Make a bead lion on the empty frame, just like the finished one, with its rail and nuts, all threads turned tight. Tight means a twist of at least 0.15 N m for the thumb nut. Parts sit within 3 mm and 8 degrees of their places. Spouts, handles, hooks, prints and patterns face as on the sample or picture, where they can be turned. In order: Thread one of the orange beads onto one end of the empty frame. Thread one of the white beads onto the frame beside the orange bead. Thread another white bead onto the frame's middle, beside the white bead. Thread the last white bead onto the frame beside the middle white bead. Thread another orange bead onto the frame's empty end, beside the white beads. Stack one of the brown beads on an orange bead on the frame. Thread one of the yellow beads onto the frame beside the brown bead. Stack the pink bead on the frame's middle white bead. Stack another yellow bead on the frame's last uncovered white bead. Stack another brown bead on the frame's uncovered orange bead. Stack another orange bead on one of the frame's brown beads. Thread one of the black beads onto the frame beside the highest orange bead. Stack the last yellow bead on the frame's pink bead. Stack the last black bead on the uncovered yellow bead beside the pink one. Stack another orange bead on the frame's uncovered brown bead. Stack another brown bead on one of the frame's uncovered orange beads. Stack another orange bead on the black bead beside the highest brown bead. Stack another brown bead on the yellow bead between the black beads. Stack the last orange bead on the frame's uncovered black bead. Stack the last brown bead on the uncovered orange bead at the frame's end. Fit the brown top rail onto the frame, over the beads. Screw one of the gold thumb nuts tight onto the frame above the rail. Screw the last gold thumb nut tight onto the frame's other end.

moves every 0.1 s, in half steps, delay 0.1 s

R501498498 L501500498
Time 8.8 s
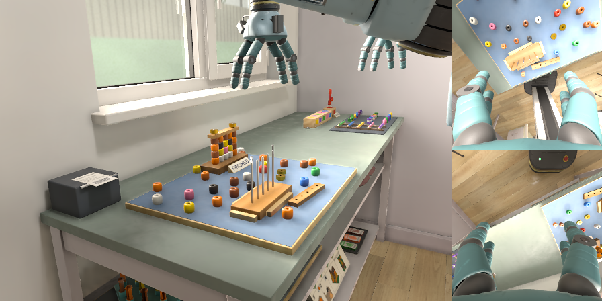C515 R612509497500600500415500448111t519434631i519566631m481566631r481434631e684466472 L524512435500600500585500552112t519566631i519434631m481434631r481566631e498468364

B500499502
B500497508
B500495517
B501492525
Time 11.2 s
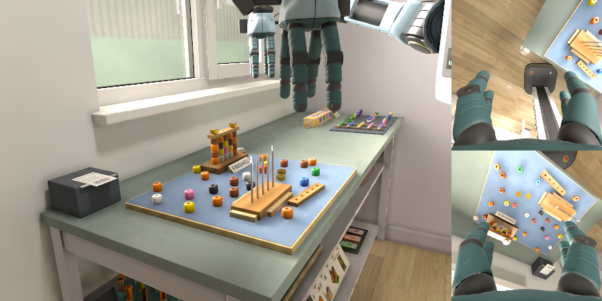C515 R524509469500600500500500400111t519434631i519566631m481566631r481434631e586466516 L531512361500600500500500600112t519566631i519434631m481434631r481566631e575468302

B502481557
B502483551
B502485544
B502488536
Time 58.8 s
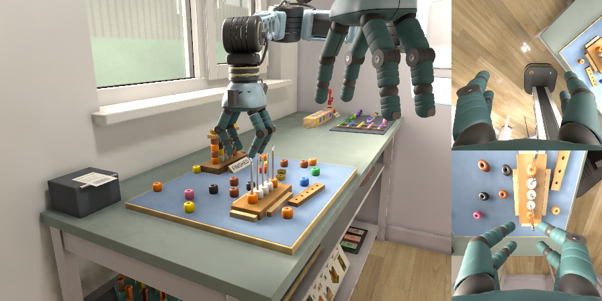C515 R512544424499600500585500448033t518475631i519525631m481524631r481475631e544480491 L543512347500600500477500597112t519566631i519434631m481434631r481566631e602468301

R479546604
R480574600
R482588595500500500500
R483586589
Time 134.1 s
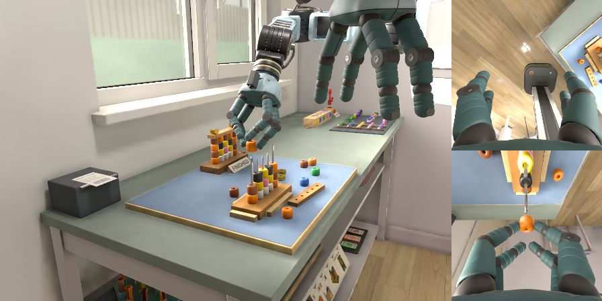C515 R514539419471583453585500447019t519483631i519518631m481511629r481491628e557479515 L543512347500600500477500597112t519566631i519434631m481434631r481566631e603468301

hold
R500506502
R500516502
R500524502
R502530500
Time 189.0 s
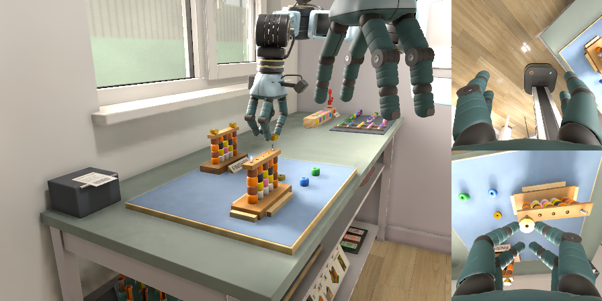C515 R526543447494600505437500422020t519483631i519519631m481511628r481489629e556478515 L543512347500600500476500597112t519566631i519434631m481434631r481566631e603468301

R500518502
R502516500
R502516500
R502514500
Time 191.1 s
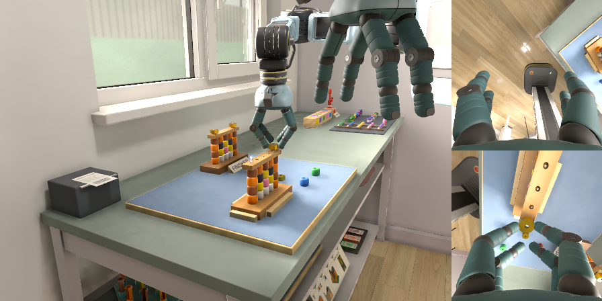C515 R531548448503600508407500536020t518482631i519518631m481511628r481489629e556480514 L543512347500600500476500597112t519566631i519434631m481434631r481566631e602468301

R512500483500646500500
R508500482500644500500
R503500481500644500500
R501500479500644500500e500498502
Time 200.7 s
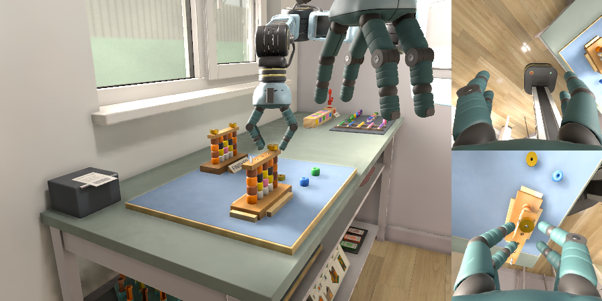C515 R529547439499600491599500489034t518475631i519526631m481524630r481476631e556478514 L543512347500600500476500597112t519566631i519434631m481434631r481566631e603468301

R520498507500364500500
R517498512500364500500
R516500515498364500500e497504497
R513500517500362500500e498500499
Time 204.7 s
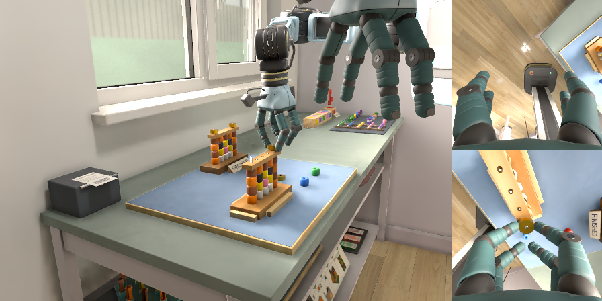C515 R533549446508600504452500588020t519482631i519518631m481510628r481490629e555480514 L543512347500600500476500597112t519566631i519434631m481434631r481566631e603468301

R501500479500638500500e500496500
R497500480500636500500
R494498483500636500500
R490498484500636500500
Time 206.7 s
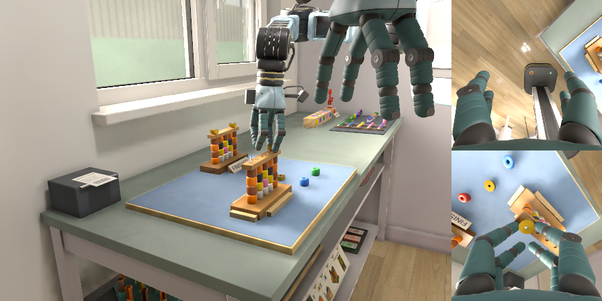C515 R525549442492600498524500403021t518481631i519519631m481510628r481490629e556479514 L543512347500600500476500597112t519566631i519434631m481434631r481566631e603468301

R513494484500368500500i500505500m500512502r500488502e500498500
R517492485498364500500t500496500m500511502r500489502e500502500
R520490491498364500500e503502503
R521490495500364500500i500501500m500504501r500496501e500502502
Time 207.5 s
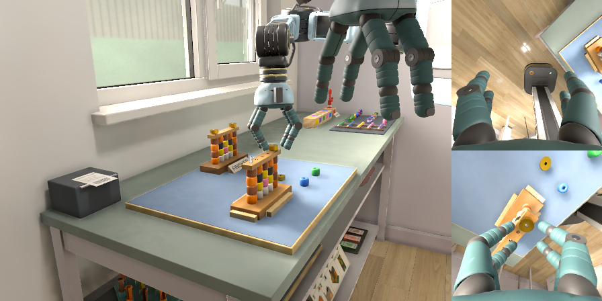C515 R530547439503600492596500530035t518474631i519525631m481525631r481475631e556479514 L543512347500600500476500597112t519566631i519434631m481434631r481566631e603468301

R518500514500364500500
R516500515500364500500e498502499
R511500518500364500500e497498497
R507500519500362500500e497498497
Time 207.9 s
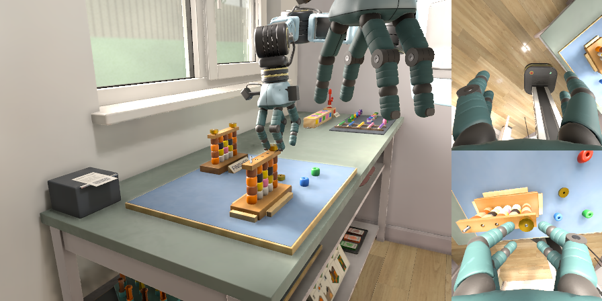C515 R533547442508600496545500589035t518474631i519526631m481525631r481475631e556480514 L543512347500600500477500597112t519566631i519434631m481434631r481566631e603468301

R503500520500362500500e497500497
R499498521500362500500e497500495
R495498520500364500500
R492498518500364500500
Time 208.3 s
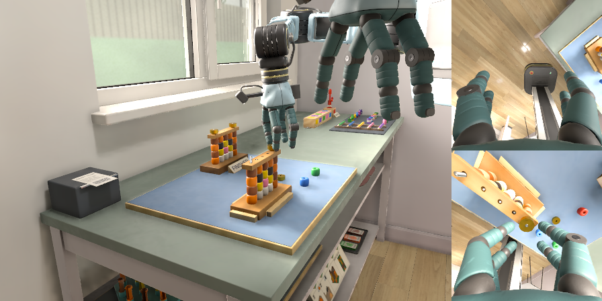C515 R534548445509600502475500597035t518474631i519526631m481525631r481475631e556480514 L543512347500600500476500597112t519566631i519434631m481434631r481566631e603468301

R489500515500364500500
R486500512500362500500
R483500508500362500500e497498495
R483500504500364500500e497494495
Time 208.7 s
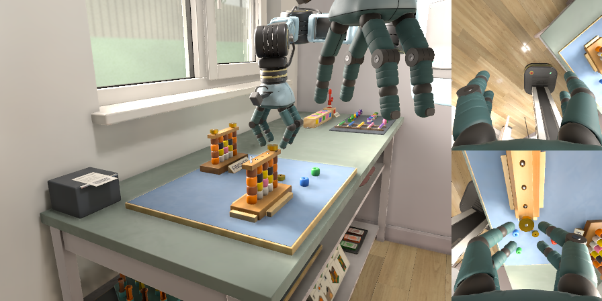C515 R531548448504600508408500540035t518474631i519526631m481525631r481475631e555480514 L543512347500600500476500597112t519566631i519434631m481434631r481566631e603468301

R482500500500364502500e500494500
R483502496500364500500e497500497
R484506494500362500500e500502502
R485506491500374500500t500510500i500495500m500495500r500505500
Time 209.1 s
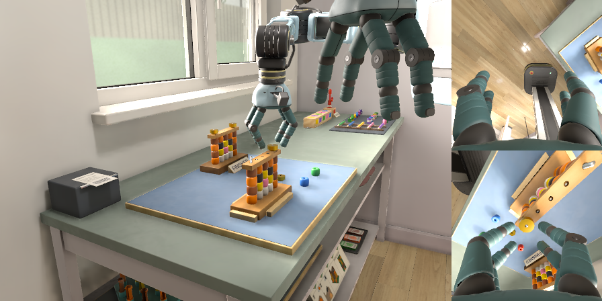C515 R527548448497600508408500462035t518474631i519526631m481525631r481475631e555480514 L543512347500600500477500597112t519566631i519434631m481434631r481566631e603468301

R490506492500394500500
R494502493500424500500t500505500i500495500
R499500496500458500500i500495500m500495500r500505500
Rt500499500i500495500m500496500r500504500
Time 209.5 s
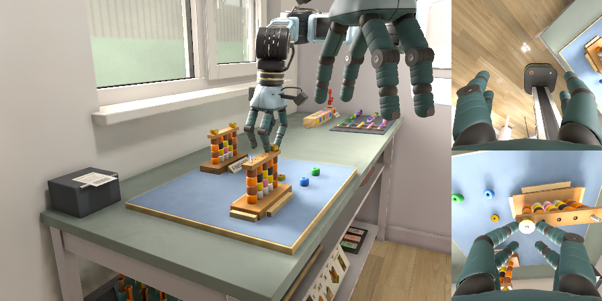C515 R525549446493600505445501417023t518481631i519521631m481521631r481479631e555481514 L543512347500600500476500597112t519566631i519434631m481434631r481566631e603468301

Rt500501500i500499500m500499500r500501500
R502500500t500504499i500495498m500496499r500504499
Ri500495498
Rt500505499i500494498m500496499r500505499
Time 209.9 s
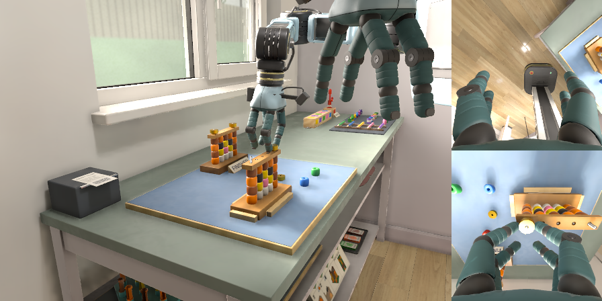C515 R525549446493600505448500415021t518482631i519519631m481517631r481483631e555481514 L543512347500600500477500597112t519566631i519434631m481434631r481566631e603468301

R502498501500510502500t500507498i500490497m500493498r500507498
R505498503500530502500t500510497i500485495m500489496r500511496
R508498506500558500500t500511496i500483494m500488495r500511495
R513500509500592500500t500513496i500482493m500490496r500510496
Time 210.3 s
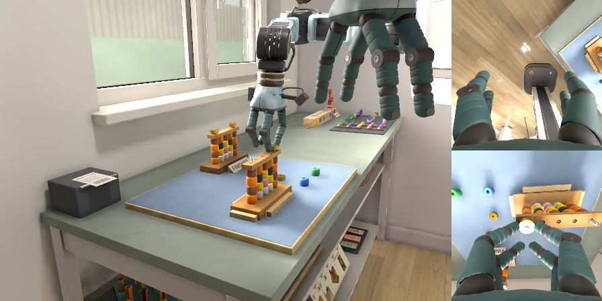C515 R526549446493600506440500420018t518483631i519518631m481509628r481491628e555481514 L543512347500600500476500597112t519566631i519434631m481434631r481566631e603468301

R515500511500614500500t500513495i500482493e497498495
R518498508500628500500t500514495i500480492m500493497r500507497e497494495
R519498503500630500500t500515494i500478491m500491496r500508496
R521498501500632500500r500509495
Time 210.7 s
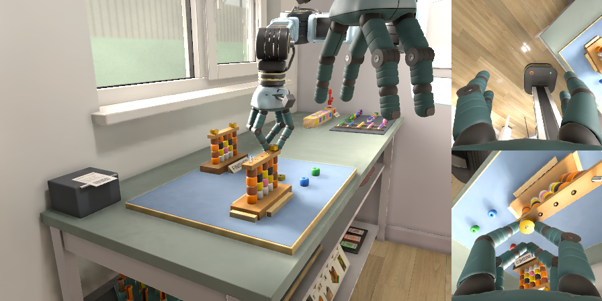C515 R528549448498600509404500473018t518483631i519518631m481506627r481494627e555480514 L543512347500600500477500597112t519566631i519434631m481434631r481566631e603468301

R520498497500632500500
R519498495500632500500
R518498491500632500500e500498498
R517498487500632500500e500496498
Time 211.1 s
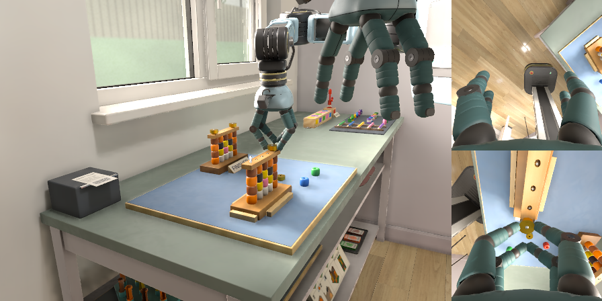C515 R532549447505600507418500557017t518484631i519517631m481506627r481494627e555481514 L543512347500600500476500597112t519566631i519434631m481434631r481566631e603468301

R515498484500632500500e500496498
R510498483500632500500
R506498482500632500500
R504498483500632500500
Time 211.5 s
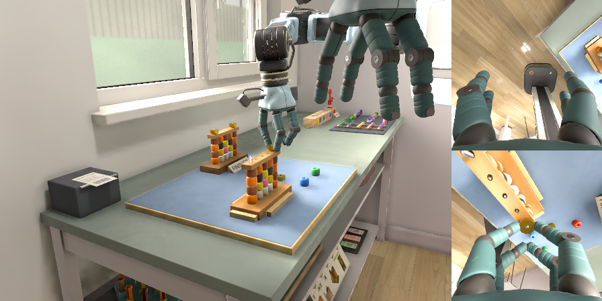C515 R534549444509600502481500598018t518484631i519518631m481506627r481494627e555481514 L543512347500600500476500597112t519566631i519434631m481434631r481566631e603468301

R500498482500632500500e500496498
R498498482500634500500
R492498483500634500500
R490498486500632500500
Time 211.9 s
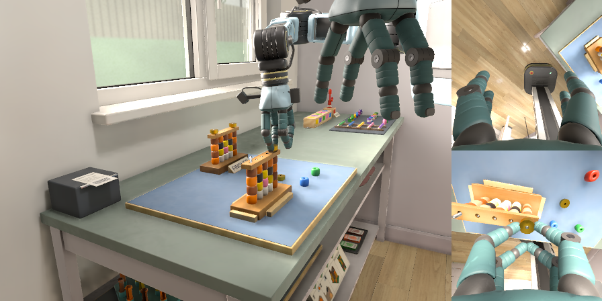C515 R533549441508600496547500588018t518484631i519518631m481506627r481494627e555480514 L543512347500600500477500597112t519566631i519434631m481434631r481566631e603468301

R487498489500632500500
R485498491500632502500e500494498
R484498494500622502500e500492500
R487498497500602500500e500490498
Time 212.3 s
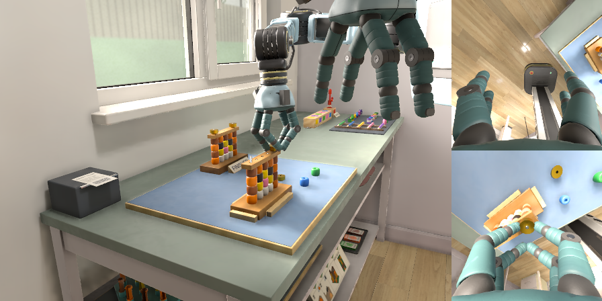C515 R530549439502600491598500521015t518485630i519516631m481505627r481495626e556480514 L543512347500600500476500597112t519566631i519434631m481434631r481566631e603468301

R490498500500574500500t501514495i499478490m500492496r500508496e500494500
R496498501500542500500e500498500
hold
hold
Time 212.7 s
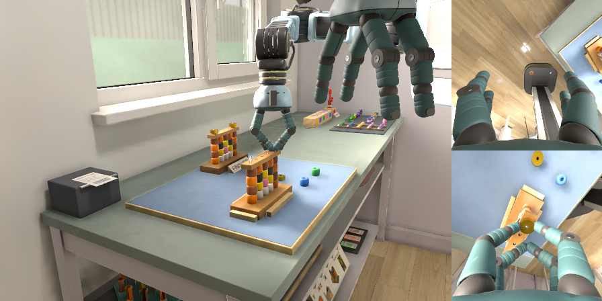C515 R529549439499600491599500489017t518484631i519518631m481506627r481494627e556479514 L543512347500600500476500597112t519566631i519434631m481434631r481566631e603468301

hold
R498500500500516500500
R496500501500536500500
R493500504500562500500
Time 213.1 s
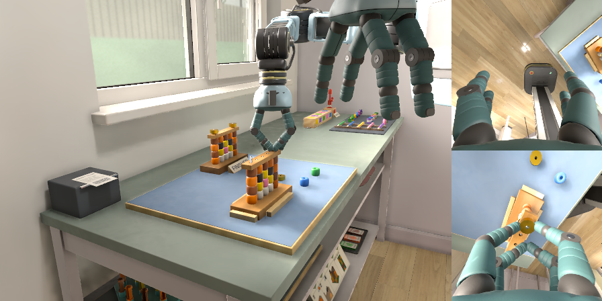C515 R528549439498600491598500481018t518484631i519518631m481506627r481494627e556479514 L543512347500600500476500597112t519566631i519434631m481434631r481566631e603468301

R491500504500580500500
R491500506500578500500
R493498506500566500500
R497498503500540500500
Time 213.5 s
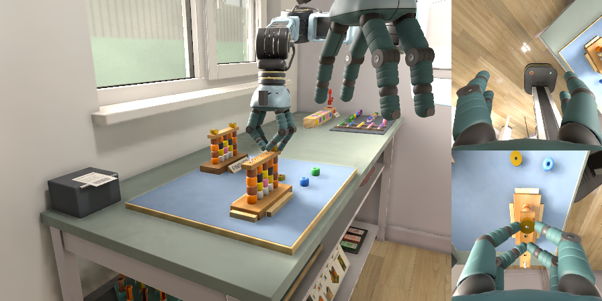C515 R527549440495600493581500442018t518484631i519519631m481506627r481494627e556480514 L543512347500600500476500597112t519566631i519434631m481434631r481566631e603468301

R499500502500520500500
R502500501
hold
hold
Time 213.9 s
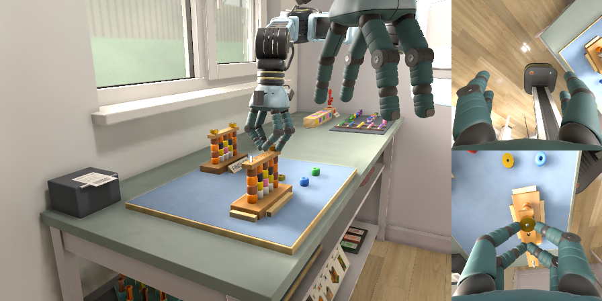C515 R526549440494600493576500435017t518485631i519518631m481506627r481494627e556480514 L542512347500600500476500597112t519566631i519434631m481434631r481566631e603468301

R503500503500516500500
R500500506500536500500
R498500509500562500500e500492500
R497500513500578500500
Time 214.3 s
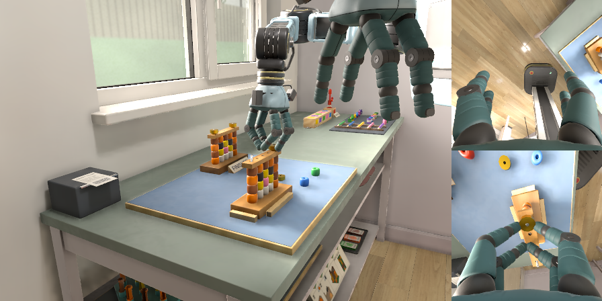C515 R525549440493600494567500426016t518485631i519517631m481506627r481494627e556480514 L542512347500600500476500597112t519566631i519434631m481434631r481566631e603468301

R499500513500578500500
R500500510500564500500
R502498508500540500500
R503498503500520500500
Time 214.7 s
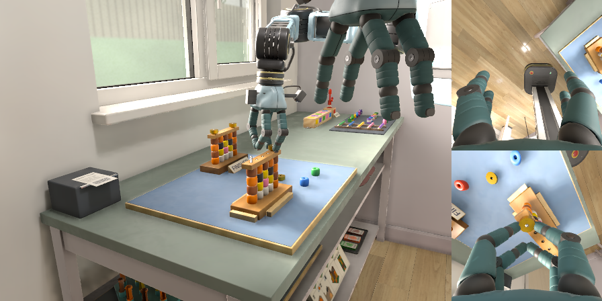C515 R524549442491600497529500404013t518487630i519516630m481505627r481495626e556479514 L543512347500600500476500597112t519566631i519434631m481434631r481566631e603468301

Rt500514494i499478490m500490495r500509496
hold
Ri499478491
hold
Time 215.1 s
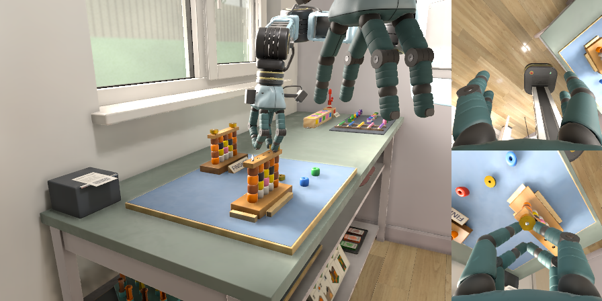C515 R524549442491600498526500403013t518486630i519516631m481506627r481494627e556479514 L542512347500600500477500597112t519566631i519434631m481434631r481566631e603468301

R502500501500500500500i499478490
R502500501i499477490
Ri499477490
Ri499477490
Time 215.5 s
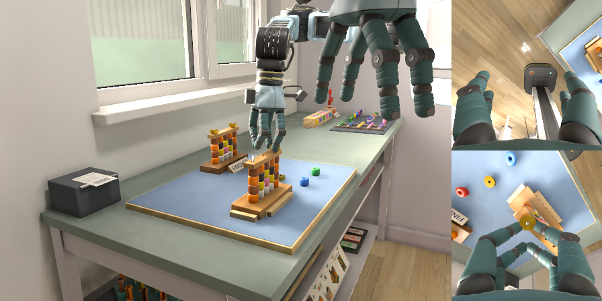C515 R524549442491600497525500403014t518487630i519517631m481506627r481494627e556479514 L543512347500600500476500597112t519566631i519434631m481434631r481566631e603468301

Rt501512495i499479491m500491495
R504500501500496500500t500505498i499490497m500496498r500504498
R506500500500490500500t500499500i500501500m500501500r500499500
R506500500500484500500t500497500i500503500m500503500r500497500
R506500500502480500500t500496500i500504500m500505500r500495500
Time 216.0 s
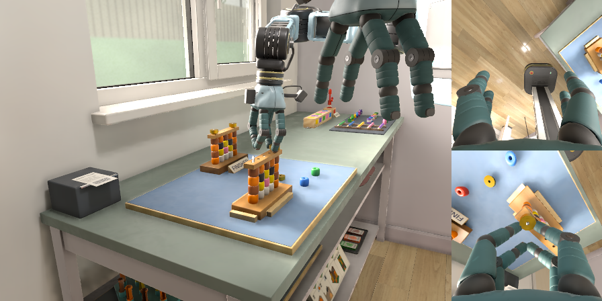C515 R524549442491600497528500404017t518485631i519519632m481507628r481493627e556479514 L543512347500600500476500597112t519566631i519434631m481434631r481566631e603468301

R506500499502482500500t500490500i500509499m500513502r500487502
Rt500490500i500509499m500514503r500486503
Ri500504500m500513503r500487503
Rt500498500r500491502
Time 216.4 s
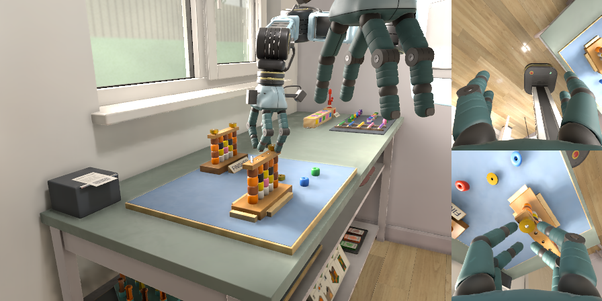C515 R525549442492600497536500407032t518477631i519526631m481517629r481484629e556479514 L543512347500600500477500597112t519566631i519434631m481434631r481566631e603468301

Rm500505501
Ri500499500
R502492501500498500500m500502500r500498500
R503472503500492500500t500499500
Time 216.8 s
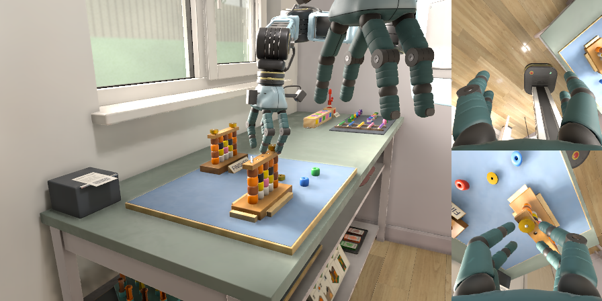C515 R525549442492600497536500407035t518475631i519526631m481525631r481475631e555479514 L543512347500600500477500597112t519566631i519434631m481434631r481566631e603468301

R505456505500478498500
R511460510501452496500m500501500
R518476516504426493500
R521492519505410495500
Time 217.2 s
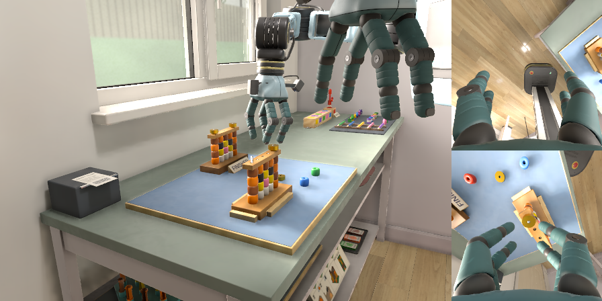C515 R526543443494600496552500414036t518474631i519526631m481526631r481474631e557478515 L543512347500600500476500597112t519566631i519434631m481434631r481566631e603468301

R522500523507404494500
R525504525505402497500e514500515
R528504528505402497500
R530504530504400499500
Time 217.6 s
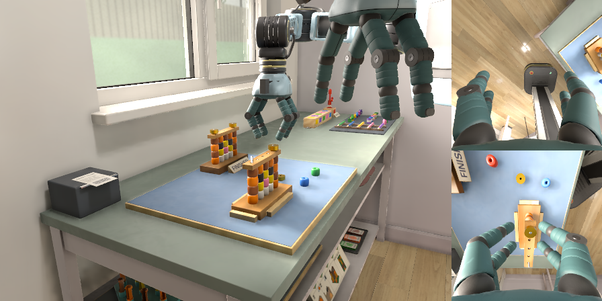C515 R530543447499600497593500462036t518474631i519526631m481526631r481474631e560479519 L542512347500600500476500597112t519566631i519434631m481434631r481566631e603468301

R531502532504402499500
R529502534502402500500
R530508536500402500500
R528524538498402500500
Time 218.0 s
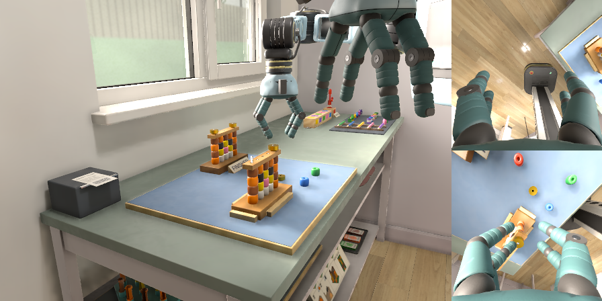C515 R534544452500600499599500512036t518474631i519526631m481526631r481474631e563480522 L543512347500600500476500597112t519566631i519434631m481434631r481566631e603468301

R529544540498400499500
R527564543495402497500
R525576543495404495500
R523586542495408495500
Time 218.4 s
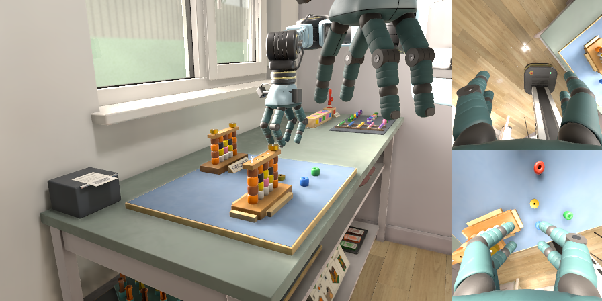C515 R539552459503600497576500565036t518474631i519526631m481526631r481474631e570484528 L543512347500600500476500597112t519566631i519434631m481434631r481566631e603468301

R518586539497418495500
R514574532497436497500e505510505
R510554522499454496500
R508534515500470498500
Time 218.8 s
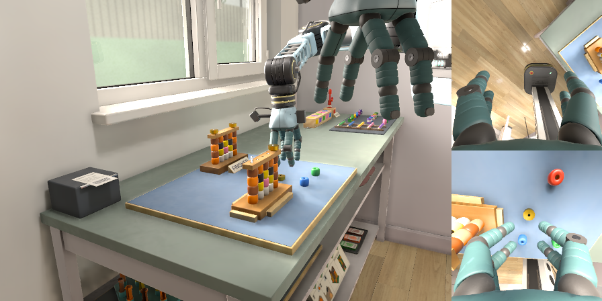C515 R542567466508600497537500593036t518474631i519526631m481526631r481474631e574488531 L542512347500600500477500597112t519566631i519434631m481434631r481566631e602468301

R504518507500482500500
R503508503
hold
hold
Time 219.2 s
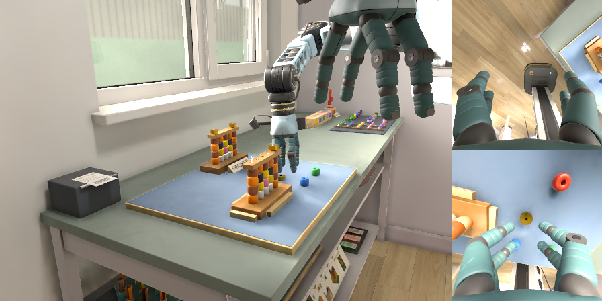C515 R542569467508600498530500595036t518474631i519526631m481526631r481474631e574489531 L543512347500600500476500597112t519566631i519434631m481434631r481566631e602468301

hold
R502510500
R502522500
R502530500
R502532500t500505500i500495500m500494500r500505500
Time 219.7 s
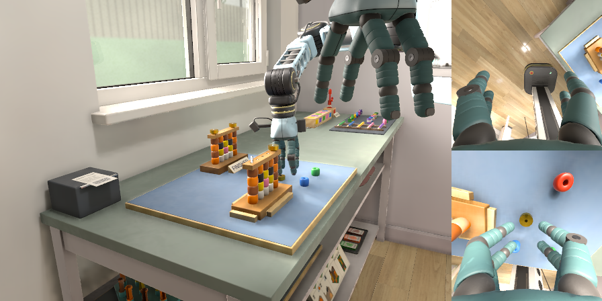C515 R542572467508600498530500595036t518474631i519526631m481526631r481474631e573489530 L543512347500600500476500597112t519566631i519434631m481434631r481566631e602468301

R502526500t500510500m500490500r500510500
R502518500i500495500m500495500r500504500
R502508500t500504500i500495500m500495500r500504500
Rt500498500i500495500m500497500r500503500
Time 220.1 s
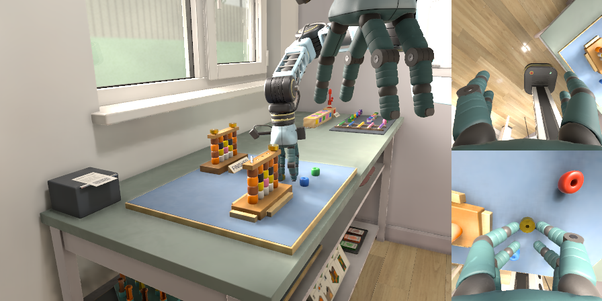C515 R542576467508600498530500595023t518482631i519521631m481519631r481480631e572490529 L543512347500600500477500597112t519566631i519434631m481434631r481566631e602468301

Rt500501500i500497499r500502500
Rt500506499i500493498m500493498r500507498
Rt500508498
Ri500493498m500494498r500507498
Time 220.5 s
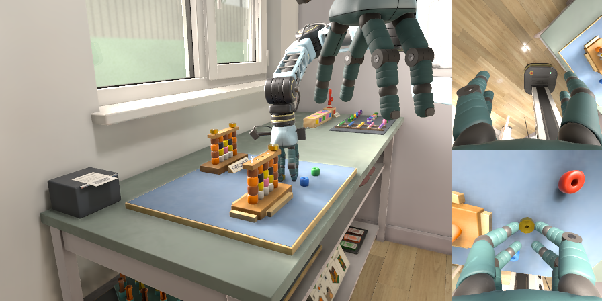C515 R542576467508600498530500595020t518482631i519519631m481515630r481485630e572490529 L543512347500600500476500597112t519566631i519434631m481434631r481566631e602468301

R502486500500498500500t500506498i500492497m500496498
R501464498500494500500m500497499
R498434492500482502500
R494404483501466504500
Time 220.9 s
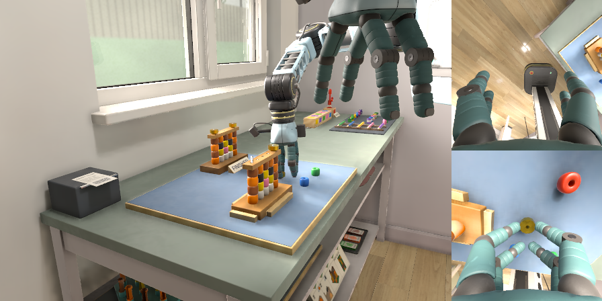C515 R542571467508600498526500596020t518483631i519519631m481510628r481490629e573489530 L542512347500600500476500597112t519566631i519434631m481434631r481566631e602468301

R488386476501448504500
R484382469501434506500
R479394464500422506500e472468480
R476410461500412506500e465464474
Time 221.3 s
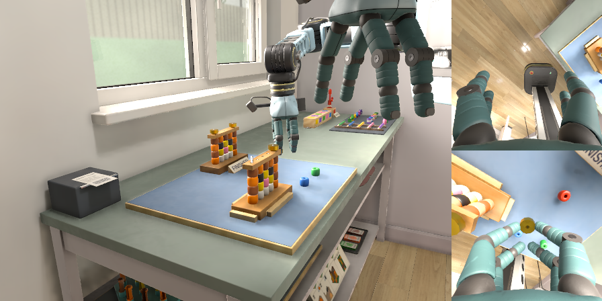C515 R539552462505600500492500600020t518483631i519519631m481509628r481490629e571485529 L543512347500600500476500597112t519566631i519434631m481434631r481566631e602468301

R471426460499406504500e462464470
R469434458499404504500
R467450457497406503500
R466468455497406503500
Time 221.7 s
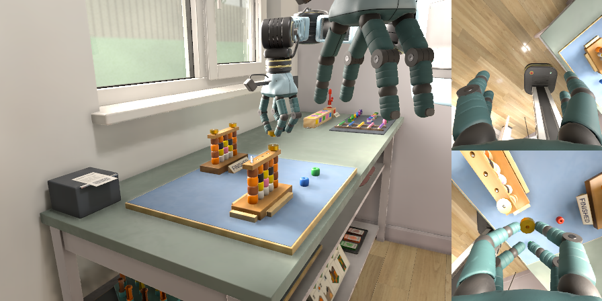C515 R534541455502600501441500580020t518483631i519519631m481509628r481490629e565480524 L543512347500600500476500597112t519566631i519434631m481434631r481566631e602468301

R464484453499406502500
R463492451499404502500
R461496450500404500500e456484449
R460496448502404500500
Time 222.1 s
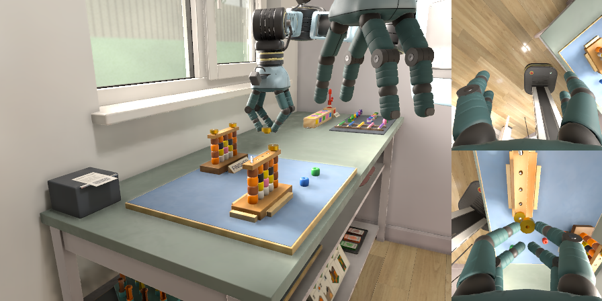C515 R528539448501600501410500543020t518483631i519519631m481509628r481490629e559478518 L543512347500600500477500597112t519566631i519434631m481434631r481566631e602468301

R460496446502404501500
R459496444502406501500
R461494442504406501500
R460494440505406503500
